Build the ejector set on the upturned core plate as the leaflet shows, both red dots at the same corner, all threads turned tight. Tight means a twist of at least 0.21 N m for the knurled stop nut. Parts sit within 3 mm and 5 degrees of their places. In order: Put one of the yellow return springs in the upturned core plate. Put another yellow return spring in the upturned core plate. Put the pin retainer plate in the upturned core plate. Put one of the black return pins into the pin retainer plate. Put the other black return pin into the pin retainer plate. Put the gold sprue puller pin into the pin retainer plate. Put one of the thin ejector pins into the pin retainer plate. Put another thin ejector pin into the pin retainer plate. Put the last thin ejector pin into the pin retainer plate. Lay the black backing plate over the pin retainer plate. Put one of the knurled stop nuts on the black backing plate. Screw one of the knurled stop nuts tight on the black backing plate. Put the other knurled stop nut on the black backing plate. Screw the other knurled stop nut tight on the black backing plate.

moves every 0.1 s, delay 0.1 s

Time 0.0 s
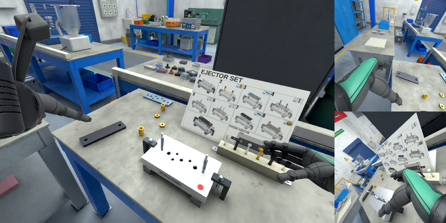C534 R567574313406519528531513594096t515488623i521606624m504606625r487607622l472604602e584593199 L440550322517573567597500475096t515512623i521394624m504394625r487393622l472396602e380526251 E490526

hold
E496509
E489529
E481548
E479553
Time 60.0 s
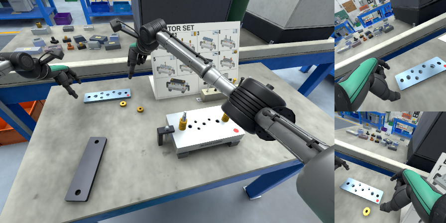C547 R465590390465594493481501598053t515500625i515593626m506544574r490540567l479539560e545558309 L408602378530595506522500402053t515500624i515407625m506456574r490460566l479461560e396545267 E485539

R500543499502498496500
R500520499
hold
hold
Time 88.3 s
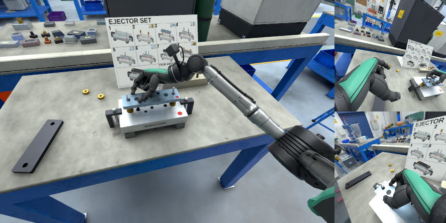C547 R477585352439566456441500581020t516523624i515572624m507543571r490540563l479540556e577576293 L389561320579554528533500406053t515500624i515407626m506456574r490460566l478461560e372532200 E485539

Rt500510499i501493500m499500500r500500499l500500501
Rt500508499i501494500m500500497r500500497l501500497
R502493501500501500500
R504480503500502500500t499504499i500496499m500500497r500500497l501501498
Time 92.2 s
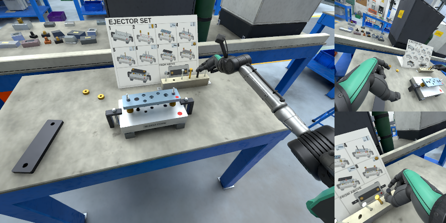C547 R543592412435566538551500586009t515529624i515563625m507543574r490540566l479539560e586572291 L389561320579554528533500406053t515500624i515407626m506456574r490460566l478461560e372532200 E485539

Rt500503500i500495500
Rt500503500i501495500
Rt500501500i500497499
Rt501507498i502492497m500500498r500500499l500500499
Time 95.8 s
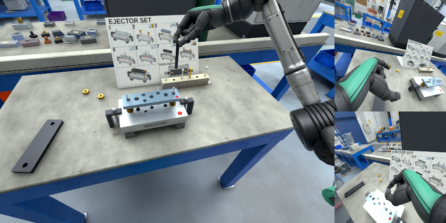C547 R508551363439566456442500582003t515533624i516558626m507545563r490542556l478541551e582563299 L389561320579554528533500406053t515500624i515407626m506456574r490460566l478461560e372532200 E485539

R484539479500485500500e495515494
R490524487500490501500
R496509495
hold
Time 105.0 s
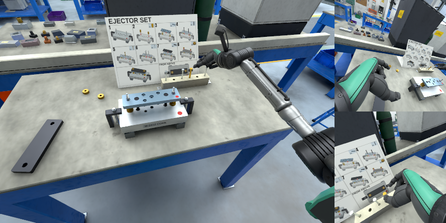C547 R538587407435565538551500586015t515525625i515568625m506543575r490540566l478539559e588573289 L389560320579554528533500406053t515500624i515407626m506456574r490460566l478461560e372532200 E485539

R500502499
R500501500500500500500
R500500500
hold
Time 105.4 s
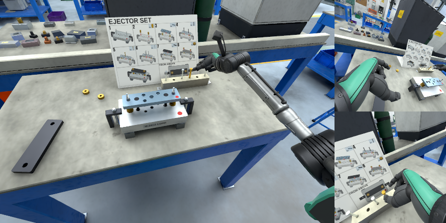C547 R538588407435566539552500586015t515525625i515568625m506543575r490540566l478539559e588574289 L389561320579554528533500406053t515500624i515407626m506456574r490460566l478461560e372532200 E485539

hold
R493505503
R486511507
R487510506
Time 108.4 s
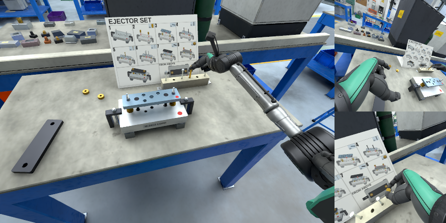C547 R534586410435566539552500586000t515536624i516560625m507544565r491541557l479541552e583573292 L389561320579554528533500406053t515500624i515407626m506456574r490460566l478461560e372532200 E485539

R493462491500493500500t502512496m500501498r500501499l500501499
R489458485500488500500
R485457479500484500500e511484504
R481459476500482500500r499502499e510484504
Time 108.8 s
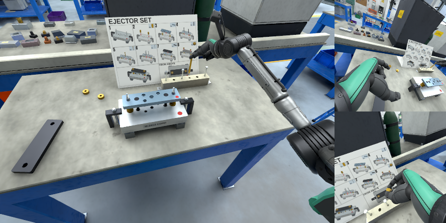C547 R530570404431566531540500591001t516536624i516560625m507545563r490542556l478542551e587568294 L389561320579554528533500406053t515500624i515407626m506456574r490460566l478461560e372532200 E485539

R480465474500481500500
R479474472500481501500
R478481471500481501500
R476489470499481500500
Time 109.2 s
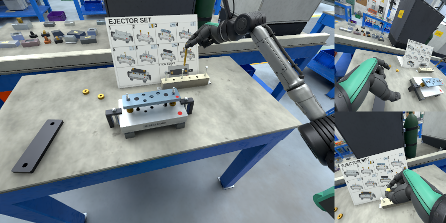C547 R520556392425566511514499599001t516536624i516560625m507545562r490543555l478542551e589564295 L389561320579554528533500406053t515500624i515407626m506456574r490460566l478461560e372532200 E485539

R476494470499481500500
R475498469500481501500
R475500469500480501500
R475502469500480500500
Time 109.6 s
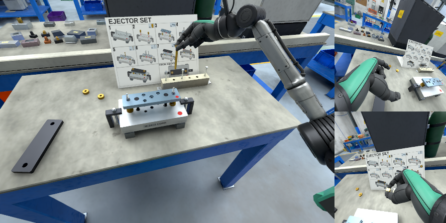C547 R509554378425566490486500599001t516536624i516560625m507545562r490543555l478542551e587565295 L389561320579554528533500406053t515500624i515407626m506456574r490460566l478461560e372532200 E485539

R475503469500481500500
R475508469499481501500
R475511469499481501500
R475514470500482500500
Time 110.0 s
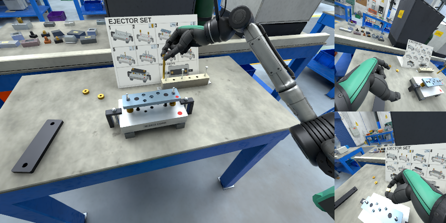C547 R499557364431566469459500591001t516536624i516560625m507545562r490543555l478542551e583568296 L389561320579554528533500406053t515500624i515407626m506456574r490460566l478461560e372532200 E485539

R478514473500483500500
R486509483500489500500
R495504493
hold
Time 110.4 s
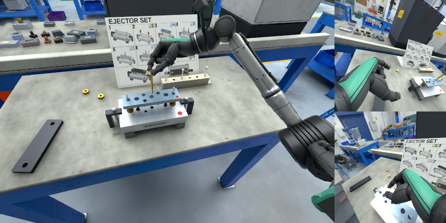C547 R491562355439566456442500581001t516536624i516560625m507545562r490543555l478542551e580570296 L389561320579554528533500406053t515500624i515407626m506456574r490460566l478461560e372532200 E485539

hold
hold
hold
hold
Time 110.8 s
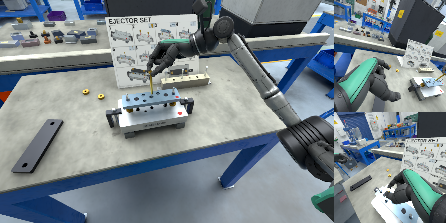C547 R491562354439566456442500581001t516536624i516560625m507545562r490543555l478542551e580570296 L389561320579554528533500406053t515500624i515407626m506456574r490460566l478461560e372532200 E485539

R500503500
R499506499
R499508499
R500507499
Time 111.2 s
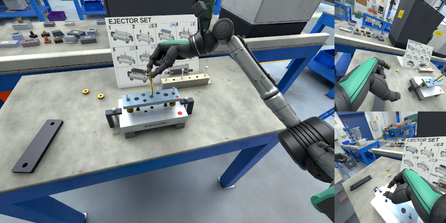C547 R491564354439566456442500581001t516536624i516560625m507545562r490543555l478542551e580571295 L389561320579554528533500406053t515500624i515407626m506456574r490460566l478461560e372532200 E485539

R500507499
R500506500
R500504500
R500502500
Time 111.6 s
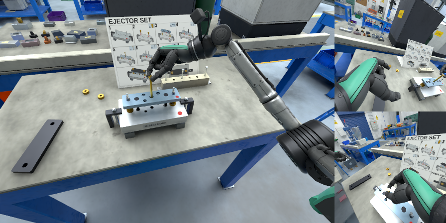C547 R491567354439566456442500581001t516536624i516560625m507545562r490543555l478542551e580572295 L389561320579554528533500406053t515500624i515407626m506456574r490460566l478461560e372532200 E485539

R500501500
hold
hold
hold
R500504499
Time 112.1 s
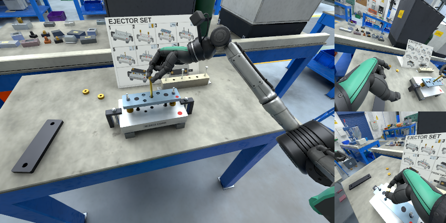C547 R491568354439566456442500581001t516536624i516560625m507545562r490543555l478542551e580572294 L389561320579554528533500406053t515500624i515407626m506456574r490460566l478461560e372532200 E485539

R500510498
R500515498
R501518499
R501519499
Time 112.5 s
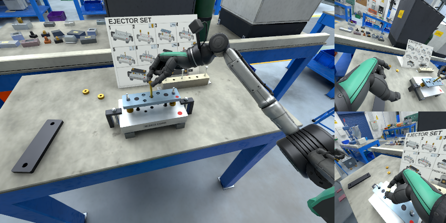C547 R491574354439566456442500581001t516536624i516560625m507545562r490543555l478542551e581575292 L389561320579554528533500406053t515500624i515407626m506456574r490460566l478461560e372532200 E485539

R500519500
R500519500
R500518499
R500514499
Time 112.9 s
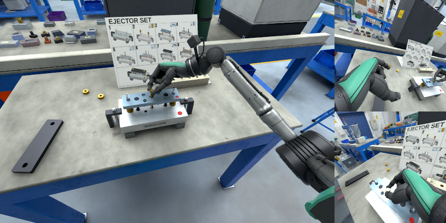C547 R491582354439566456442500581001t516536624i516560625m507545562r490543555l478542551e581577290 L389561320579554528533500406053t515500624i515407626m506456574r490460566l478461560e372532200 E485539

R500510500
R500505500
hold
hold
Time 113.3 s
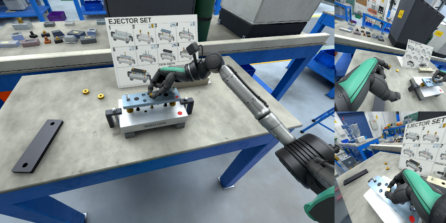C547 R491584354439566456442500581001t517537624i516560625m507545562r490543555l478542551e581578289 L389561320579554528533500406053t515500624i515407626m506456574r490460566l478461560e372532200 E485539

Rt501506498i501494498
Rt500499500i500499500
Ri500501500
Rt500499500i500502500
Rt500498500i500503500
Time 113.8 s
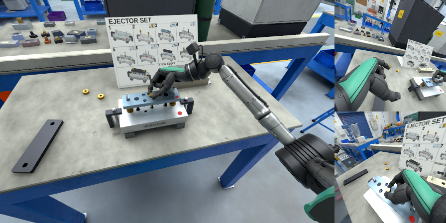C547 R491584354439566456442500581003t517535624i516561625m507545562r490543555l478542551e581578289 L389561320579554528533500406053t515500624i515407626m506456574r490460566l478461560e372532200 E485539

Rt500497500i500503500
Rt499490500i499508500m500499504r500498504l500499503
Rt498489500i499509500m500499506
Rt497490500i498509500m500500506r500498507l501498506
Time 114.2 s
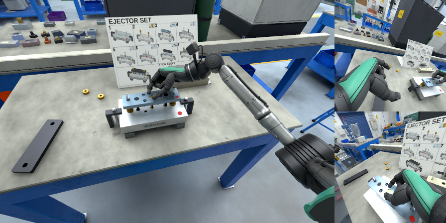C547 R491584354439566456442500581013t517527624i516567625m507544566r490541559l478541553e581578289 L389561320579554528533500406053t515500624i515407626m506456574r490460566l478461560e372532200 E485539

Ri498507500m500500506l500499503
Rt498498500i499502501m500500506r500499506l501499505
Rt499504499i500499500
Rt500510498i501494499m500500501r500500501l501500501
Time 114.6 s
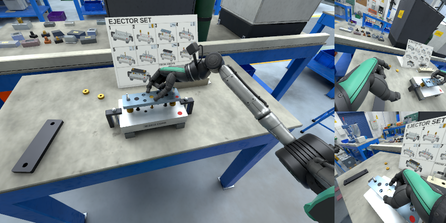C547 R491584354439566456442500581019t516524624i515571625m507543573r490540566l479539559e581578289 L389561320579554528533500406053t515500624i515407626m506456574r490460566l478461560e372532200 E485539

R500501500t500514497i501489497m500500497r500500497l500500497
R502493502500501500500t500512498i501489498l501500497
R505479505500503500500m500500497r500500497
R513477516500511500500t500502500m500500497r500500497l501501498
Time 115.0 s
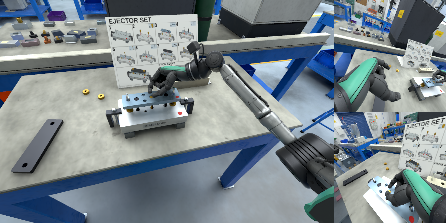C547 R492581355438566458443500582000t516538622i516560623m507543570r490540563l479539556e581577290 L389561320579554528533500406053t515500624i515407626m506456574r490460566l478461560e372532200 E485539

R525491530500521500500t499488503i499508503m499499503r500500502l500500504
R532502540500528500500r500500502
R534506543500530500500m500499503e516496492
R534505543500530500500m500501502r500500502
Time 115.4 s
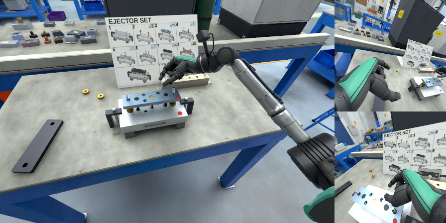C547 R504579371427566483477500597013t515527624i515567626m506542573r490540564l479539559e588575287 L389561320579554528533500406053t515500624i515407626m506456574r490460566l478461560e372532200 E485539

R534505542500530500500
R533507543500530500500
R532510543500531500500
R531513542500531499500
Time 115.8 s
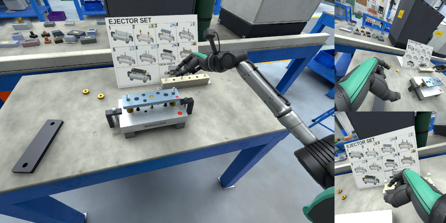C547 R518582391426565515521501598014t515526625i515568626m506543574r490540566l479539560e588575287 L389561320579554528533500406053t515500624i515407626m506456574r490460566l478461560e372532200 E485539

R530517542501530499500
R522515533501523499500
R511508516500512500500
R503502504500505500500
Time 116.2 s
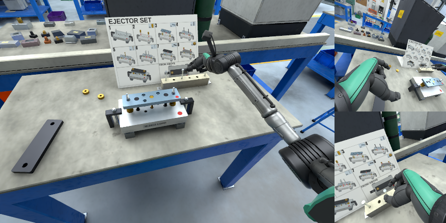C547 R529587404435566538550501586015t515526625i515568626m506543574r490540566l479539560e582578289 L389561320579555528533500406053t515500624i515407626m506456574r490460566l478461560e372532200 E485539

hold
hold
R500500500
hold
hold
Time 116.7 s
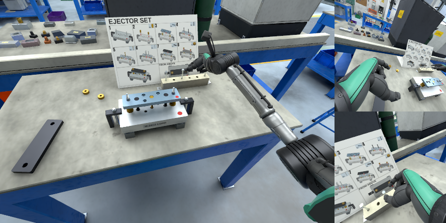C547 R529588405435566539552500585015t515526625i515568626m506543574r490540566l479539560e581578289 L389561320579554528533500406053t515500624i515407626m506456574r490460566l478461560e372532200 E485539

R500500500
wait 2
R493506504
R487512507
R488511506
R492507504
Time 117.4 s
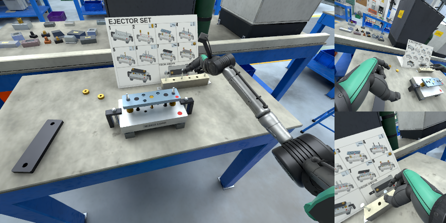C547 R525591407435566539552500586015t515526625i515568626m506543574r490540566l479539560e577579290 L389561320579554528533500406053t515500624i515407626m506456574r490460566l478461560e372532200 E485539

hold
hold
hold
hold
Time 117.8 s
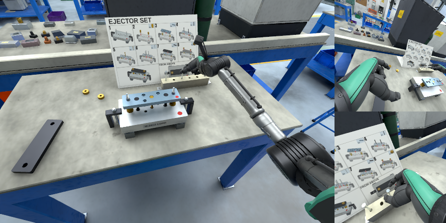C547 R524592408435566539552500585015t515526625i515568626m506543574r490540566l479539560e576579291 L389561320579554528533500406053t515500624i515407626m506456574r490460566l478461560e372532200 E485539

Rt500504500i500495500
Rt500506500i500493500
Rt500506500i500493500
Rt500505500i500492500
Rt500505500i501493500
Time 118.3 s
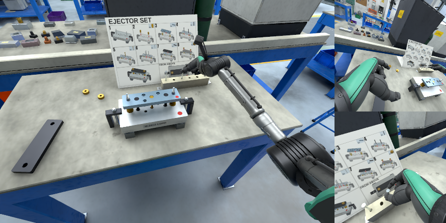C547 R524592408435566539552500585004t515532625i515560626m506543574r490540566l479539560e576579291 L389561320579554528533500406053t515500624i515407626m506456574r490460566l478461560e372532200 E485539

Rt500505500i501492499
Rt500502499i501495498
Rt500507498i501492497m500500499r500501499l500500499
Rt501512496i502489496m500500497r500500497l500500497
